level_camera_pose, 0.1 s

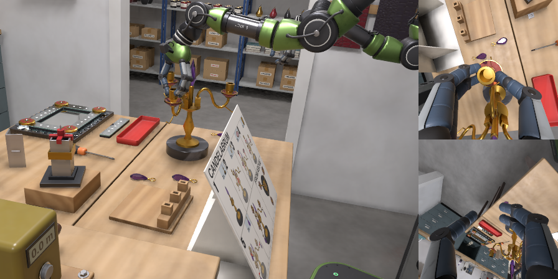R 288 287 1531, -36 91 19, 43 34 -83, 38, tips 0 -28 146, 12 27 146, -12 27 146. L -80 346 1154, -3 93 -37, -82 19 54, 24, tips 0 21 146, 12 -21 147, -12 -19 147. Base. Camera 602, 3 39 92, 100 -9 0
R572572633464591519543534417038t500500500i500500500m500500500 L480586538497593463418519554024t500500500i500500500m500500500 B500500500

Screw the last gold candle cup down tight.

Rt500501500 L480587538487593465435518574021t500498499i500502499m500502499
